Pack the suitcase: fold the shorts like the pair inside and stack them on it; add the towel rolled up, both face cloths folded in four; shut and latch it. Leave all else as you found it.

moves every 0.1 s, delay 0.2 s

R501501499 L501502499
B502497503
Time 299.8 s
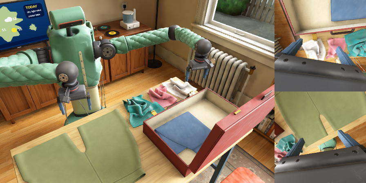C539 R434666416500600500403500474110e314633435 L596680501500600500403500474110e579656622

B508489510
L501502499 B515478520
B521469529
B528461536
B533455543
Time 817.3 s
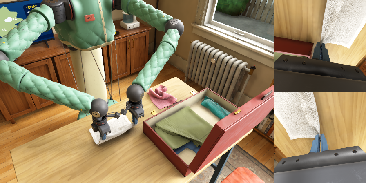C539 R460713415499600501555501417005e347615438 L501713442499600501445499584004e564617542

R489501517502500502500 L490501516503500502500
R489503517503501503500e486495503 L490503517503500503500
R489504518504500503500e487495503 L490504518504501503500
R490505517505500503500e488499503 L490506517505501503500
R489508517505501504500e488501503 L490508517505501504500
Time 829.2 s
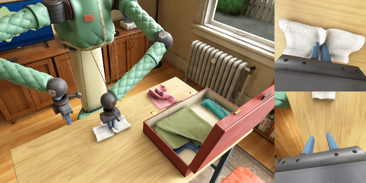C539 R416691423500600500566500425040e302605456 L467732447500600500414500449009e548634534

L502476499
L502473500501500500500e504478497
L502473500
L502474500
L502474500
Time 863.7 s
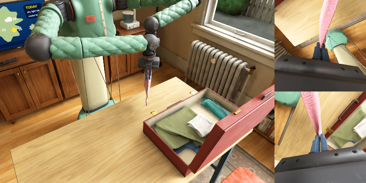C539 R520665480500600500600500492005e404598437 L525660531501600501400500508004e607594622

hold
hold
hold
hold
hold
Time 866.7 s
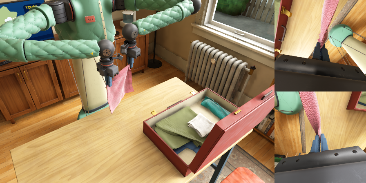C539 R463664463500600500580500439005e340598439 L493659502500600500421500561004e591592576

R466504492500511501500 L479504480500510500500
R466505491500510501500 L478505479500511500500
R466506492500511500500 L479507478500511500500
R468508493500511500500 L480508479499511500500
R474509494500510501500 L484509482499509501500
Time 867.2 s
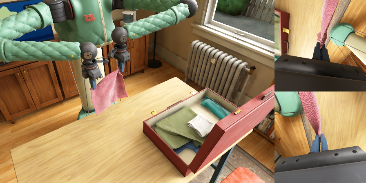C539 R443667459500600500566500425005e319600446 L479662492500600501435500576004e582595561

R483509496500507501500 L490509486500507501500
R493506498 L497507492
R499503499500501500500
hold
hold
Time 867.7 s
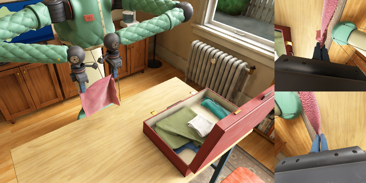C539 R432670457500600500556500417005e311602451 L473665484500600500445499583004e577598555

hold
hold
R502501500
R503501500 L502500499
hold
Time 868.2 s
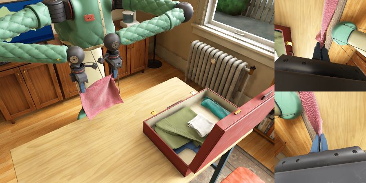C539 R432670457500600500556500417005e310602451 L472665484500600500445500583004e577598555

L502501500
hold
hold
hold
hold
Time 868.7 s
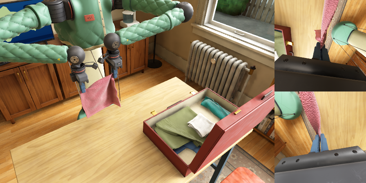C539 R432670457500600500556500417005e310602451 L473665484499600500445500583004e577598555

hold
hold
hold
hold
hold
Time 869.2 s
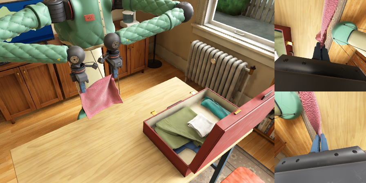C539 R432670457500600500556500417005e310602451 L473665484499600500445500583004e577598555

hold
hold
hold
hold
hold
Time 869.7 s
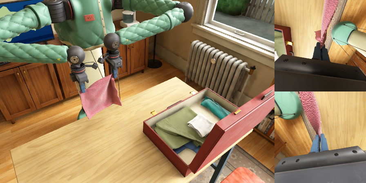C539 R432670457500600500556500417005e310602451 L473665484499600500445500583004e577598555

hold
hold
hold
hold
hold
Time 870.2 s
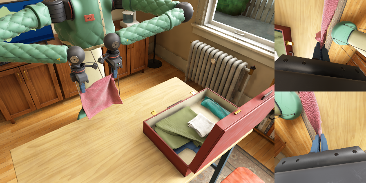C539 R432670457500600500556500417005e310602451 L473665484499600500445500583004e577598555

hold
R502502500 L502502500
R502505500 L502508500500501500500
R501510500 L502515500
R502514499 L503521499
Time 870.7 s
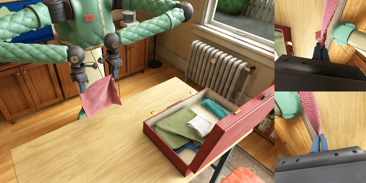C539 R432670457500600500556500417005e311602451 L473665484500600500445500583004e577599555

R502516499 L503525498
R503517498500501500500 L504526498
R504516496 L505521496499500499500
R507515491 L508518491
R511514485 L512516485500500500500e496503496
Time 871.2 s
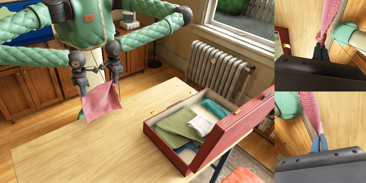C539 R433678456500600500555500416005e312605450 L474677484500600500445500584004e577605555

R515513480 L514515480e498501497
R516513478e506502497 L515514478e496502495
R514513480e506502497 L515514480e496504496
R514511481e506499497 L514512481e496502496
R514513481 L513514482e496504496
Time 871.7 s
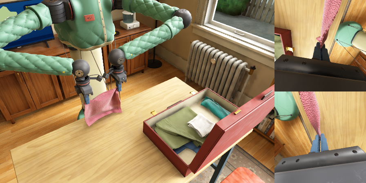C539 R439685447500600500555500416005e319606447 L480684474500600500445500584004e575609553

R515513481 L514513481e496503496
R514513481500500500500 L514513481e496501495
R513514481 L514514481
R513515481 L514514480
R514514482 L513514481
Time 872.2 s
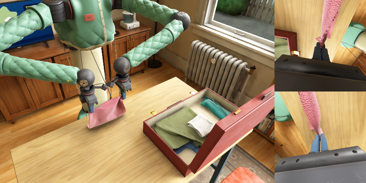C539 R446691437500600500555501417005e327609443 L487691464500600500445500584004e573613551

R514516483e509500497 L513516483
R513516482 L513516483
R512516483 L513516483
R512517483 L513517483
R512516483 L512516482
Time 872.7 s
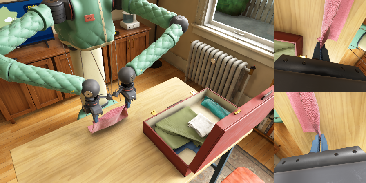C539 R452699427500600501555501417005e335612441 L493699454500600500445500584004e570617549

R513516483 L512516482
R513516483 L512516483e494502495
R513516483 L513516483e494502495
R512516483 L513516483e493504494
R512516484 L512516483e493505495
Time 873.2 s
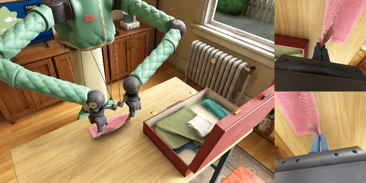C539 R458707418500600501555501417005e344616439 L500707445500600500445500584004e566622545

R510513486 L510513486e493503494
R508509490 L508510490
R504505495 L504506495
hold
R501502500 L501501500
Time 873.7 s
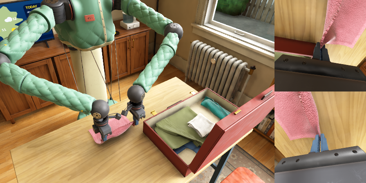C539 R463713411500600500555501417005e350619438 L504713438500600500445500584004e562625543

hold
hold
hold
hold
L501502499
hold
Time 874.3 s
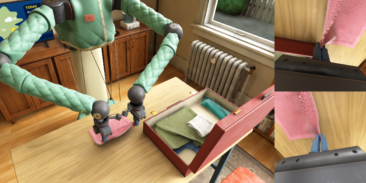C539 R463714411500600500555500417005e350619438 L504713437500600500445500584004e562625543

hold
L502502500
hold
R500501501 L500501502
R497499505501500500500 L497500505501500501500
R494498509501500501500 L494499510
R491498513502500501500 L491499514502500501500
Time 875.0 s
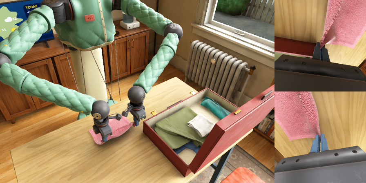C539 R462713411500600500555500417005e349619438 L504713438500600500445500584004e563625543

R490498516502500502500e483494503 L489499517502500502500
R489500517502500502500e483493503 L489500517502500502500
R490501517503500502500e484494503 L490502517503500502500
R489502517504500502500 L489503518504500503500
R490504517504500503500 L489504518505500503500
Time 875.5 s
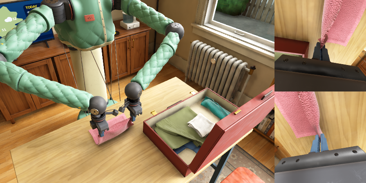C539 R456712419498600504555504417005e343617439 L498712447498600503445496583004e566625546

R489506518505500504500 L488506518505500503500e502500502
R489507517505500503500 L489508517505500504500e502500502
R489509518505500503500 L489510517505500504500e503504505
R489511518505500504500 L490511517505500504500
R490511516505500504500 L491511516505500504500
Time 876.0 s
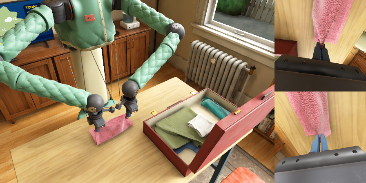C539 R450714429493599512555514418005e340618440 L491714457492599512445486583004e567628548

R491513515506500504500 L491513516506500504500
R491515514506500504500 L491515515506500504500
R492517513506500504500 L492517513506500504500
R494518510506500504500 L494518510506500504500
R496517507505500504500 L496518507505500504500
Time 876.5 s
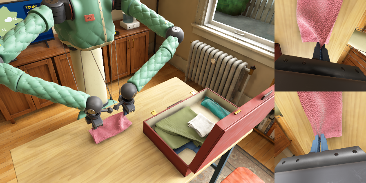C539 R444720438486597521554526420005e339622441 L486721465486597521447474581004e566635550

R498514504504500503500 L499514504504500503500e497503498
R500510502503500502500 L500510502e498500498
R501505501 L500505500
hold
L501501500
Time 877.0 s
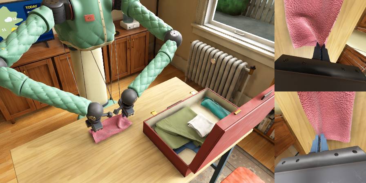C539 R442727441481594529552535422005e342625441 L484727468481594528448466578004e564639550

hold
hold
R502504497 L501502500501494498500
R502506495499500500507e497496500 L500503500501488496500
R502506496 L500503500500486494500
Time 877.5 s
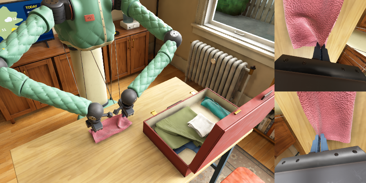C539 R442728440481594529552534422005e342625441 L484727469481594528445466576004e564639550

R502504497500500500523 L501502500499486494500
R501502499 L501502502498485494500
R500500500500500500508 L502503503498484493500
R500498501499500500500 L503503505497485493500e506490502
R501497500498500499500 L503503506496485493500e508489504
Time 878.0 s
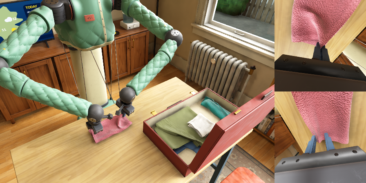C539 R442728439481594528552534422036e343625440 L484728469486597521422476558004e566638551

R501493500496500497500 L504504507496484494500e508491505
R501489500494500496504 L504504507496485495500e508493506
R500483499491500494500 L504503506496486495500e506496505
R500478498489500493500 L503504504497487496509
R498477496489500493500 L502503502499492498500
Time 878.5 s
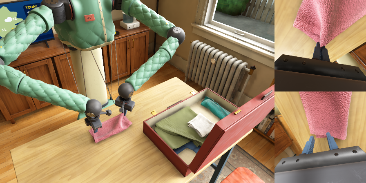C539 R442723440488597519554522419040e336621442 L485729473493599510407489535004e570635554

R497479495491500494500 L501502500500497499519
R495482494492500494500
R493484494493500495500 L501501500500500500506
R492487494496500497500 L502499501
R492489493499498499500 L502496501499500499504
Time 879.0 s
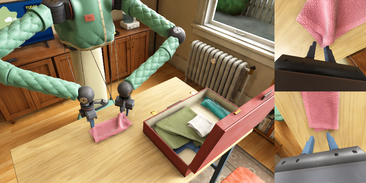C539 R439711437499600501555501417040e324616445 L485729474494599509404492527033e570635554

R492493493 L501491500497498498500
R492495493500498500500 L501485498496496497504
R492496494500498500500e485490506 L501478496496494497500
R492495494500497501500e485491506 L500474493495492497500
R494495495 L498477491497489498500
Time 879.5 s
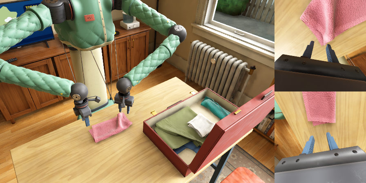C539 R434706434501600500558500419040e318612448 L485722473498600503403498522041e572630555

R495497496 L497480489499488499500
R498499497 L498489492500492500500
L500497497
hold
hold
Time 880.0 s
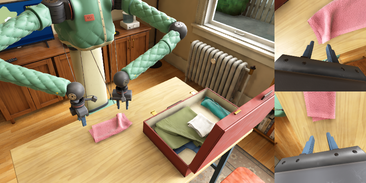C539 R431704432500600500560500420040e316611448 L484713469500600500400500507041e572627553

hold
hold
R501501500
L501501500
Le500494498
hold
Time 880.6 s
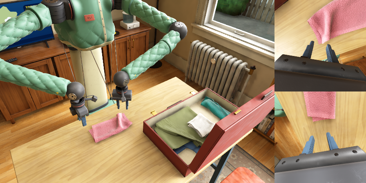C539 R431704432500600500559500420040e316611449 L483713470500600500400500507041e572627553

hold
R502502502500504500500 L501502500
R502503504500508500500
R502504507500512500500
R503505508500515500497
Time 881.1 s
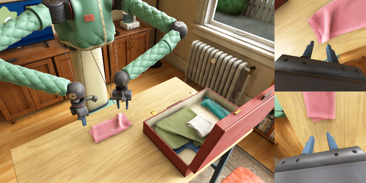C539 R432704433500600500555500416040e316612449 L483713470500600500400500507041e572626553

R504505508500517500500
R504505508500517500500
R504505508500517500500e493499503
R504506509500517500500e495498502
R504506509500517500500e495498502
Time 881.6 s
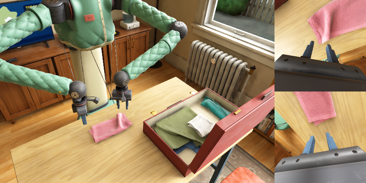C539 R433706438500600500526500403037e317614448 L484713470500600500400500507041e572626553

R504506508500517500500
R504505508501517500500
R505506508501517500497
R506505507500517500500
R506505508500516500500
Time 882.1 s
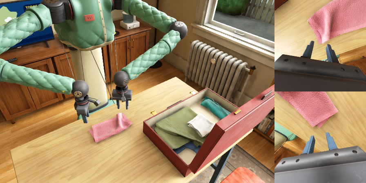C539 R435709442500600500493500400034e318615448 L483713470500600500400500507041e572626553

R505506508500516500500
R505506508500517500500
R506506508500517500500
R507507508500517500500
R506508508500517500500e501500500
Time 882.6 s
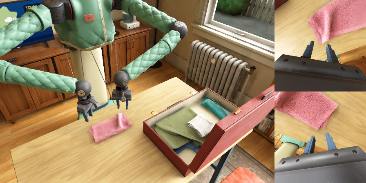C539 R437711447500600500462500407034e320618447 L483713470500600500400500507041e572626553

R506508508500517500497
R506509508500517500497
R507511508500517500500
R507515508500516500500
R507519507500516500500
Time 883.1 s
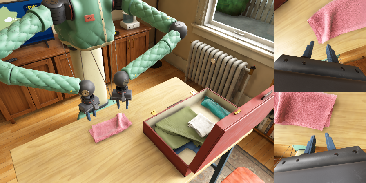C539 R440715452500600500434500425031e324621446 L484713470500600500400500507041e572626553

R505519506501514500500
R504514504500509500500
R503508502500505500500
R502503501
hold
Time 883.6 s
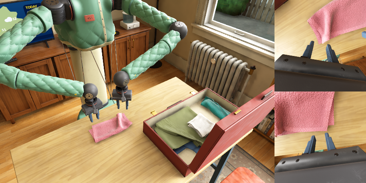C539 R442723454500600500419500441031e327626446 L483713470500600500400500507041e572626553

hold
R500504498
R500507497500501500497
R499511496500502500500
R499513496500502501500
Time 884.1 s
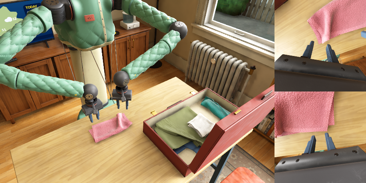C539 R442724454500600500419500441028e326626446 L484713470500600500400500507041e572626553

R500514498500502501500
R500514499500502500500
R500512499e495499502
R501508499e497497501
hold
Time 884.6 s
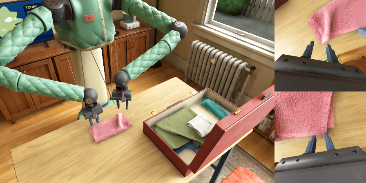C539 R441730453500600500417500444028e327628446 L484713470500600500400500507041e572626553

R501503500
hold
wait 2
R502502499
R502503499
R501504500
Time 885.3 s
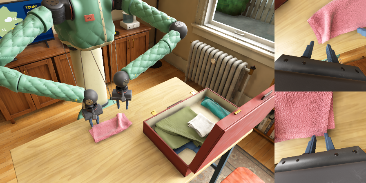C539 R441731453500600500417500444028e328629446 L483713470500600500400500507041e572626553

R501504500
hold
R501503500
R501504500
R501504500500500500494
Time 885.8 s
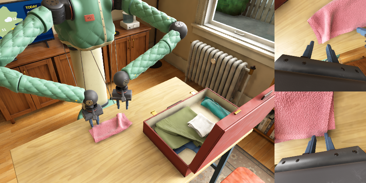C539 R441732453500600500417500444028e328629446 L483713470500600500400500507041e572626553

R501504500
R501504500500500501494
hold
R501503500500500500495
hold
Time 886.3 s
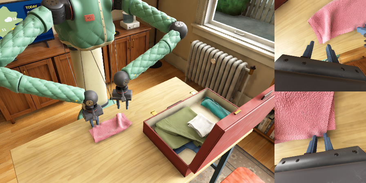C539 R441733453500600500417500444022e328629446 L483713470500600500400500507041e572626553

R500504499500500501495
hold
R501504500500500500497
hold
R500503500500500501497
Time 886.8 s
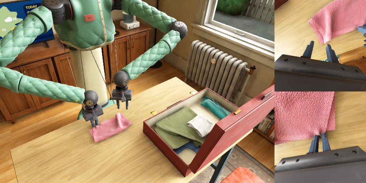C539 R441733453500600499417500444010e328629446 L484713470500600500400500507041e572626553

hold
R501504500
hold
hold
hold
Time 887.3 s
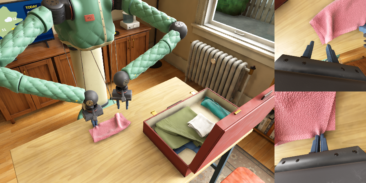C539 R441733453500600499417499444005e328629446 L483713470500600500400500507041e572626553

hold
hold
hold
hold
hold
hold
hold
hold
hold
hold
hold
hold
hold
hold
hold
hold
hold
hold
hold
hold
R501503500
hold
R501504500
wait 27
R501501499
R500498498501501500500
R500494497
R501491496
R501490495
R500490493
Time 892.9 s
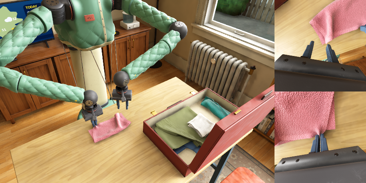C539 R441731452500600500417500445004e327628446 L483713470500600500400500507041e572626553

R500491492
R500492491
R500493490
R500493490
R500494490
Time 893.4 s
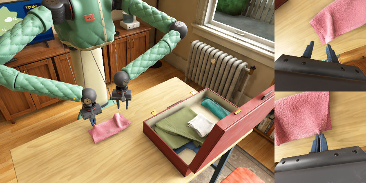C539 R440725448500600500417500445004e325626446 L484713470500600500400500507041e572626553

R500494489
R500494489
R499494489
R499496491
R500498493
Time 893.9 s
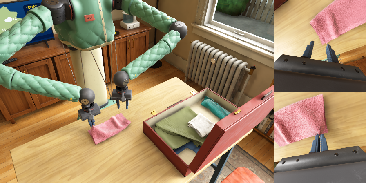C539 R440721442500600500417500445004e324624447 L483713470500600500400500507041e572626553

hold
hold
hold
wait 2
R500504501
R499506503500499500500
